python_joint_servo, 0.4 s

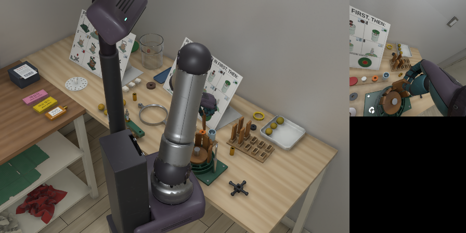R joints -39 23 25 119 111 -48 -51, 355 317 260, 4 10 -99, 97 -24 1, 6, tips 14 35 125, 21 57 125, 3 56 124, -10 40 66, -22 39 59. Torso joints 747. Base. Camera -295 -740 1391, 32 66 -68, 90 -43 1
arm.servo_j([-0.679, 0.395, 0.440, 2.070, 1.940, -0.843, -0.888])
arm.gripper.move(0.006)
arm.move_thumb(0.014, 0.035, 0.125)
arm.move_index(0.021, 0.057, 0.125)
arm.move_middle(0.003, 0.056, 0.124)
arm.move_ring(-0.010, 0.040, 0.066)
arm.move_little(-0.022, 0.039, 0.059)
torso.move(0.747)
base.move(0.000, 0.000, 0.000)

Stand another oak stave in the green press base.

arm.servo_j([-0.793, 0.472, 0.486, 1.931, 2.220, -1.170, -0.732])
arm.gripper.move(0.000)
arm.move_thumb(0.014, 0.043, 0.123)
arm.move_index(0.021, 0.053, 0.123)
arm.move_middle(0.004, 0.052, 0.123)
arm.move_little(-0.021, 0.039, 0.059)
